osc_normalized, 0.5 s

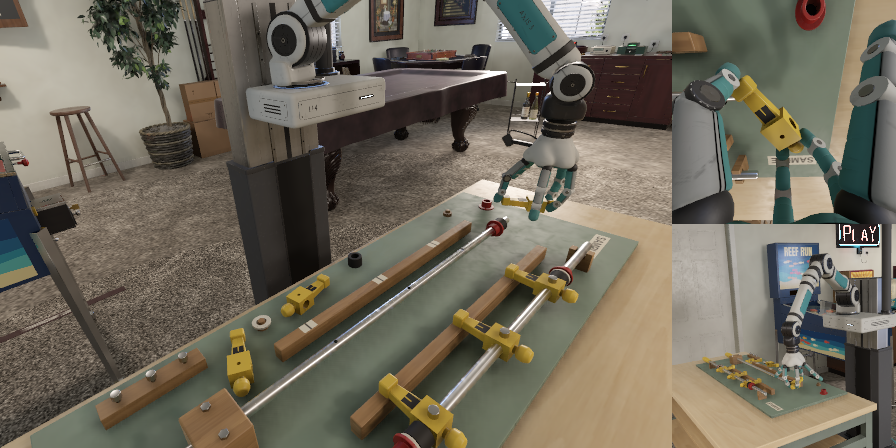R 605 230 88, -4 -1 -100, 83 56 -3, 75, tips 0 -86 146, 113 -37 129, 16 20 150, -17 20 150, -112 -36 130. Base. Camera 865 -600 452, -67 58 -47, 67 74 -6

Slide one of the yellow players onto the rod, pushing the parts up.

[-0.142, -0.096, -0.055, -0.026, 0.015, -0.558, 0.24, 0.000, 0.000, 0.000, 0.000, 0.000, 0.000, 0.000, 0.000, 0.000, 0.000, 0.000, 0.000, 0.000, 0.000, 0.000, 0.000, 0.000, 0.000]
